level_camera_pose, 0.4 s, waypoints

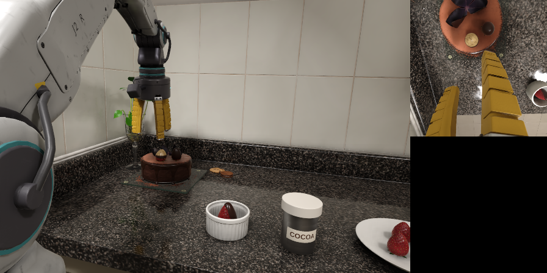R -130 131 694, 1 99 13, 100 0 -6, 71. Camera 297, 1 19 98, 100 -3 0
R467533423501599513600500494071

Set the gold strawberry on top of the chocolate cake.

done
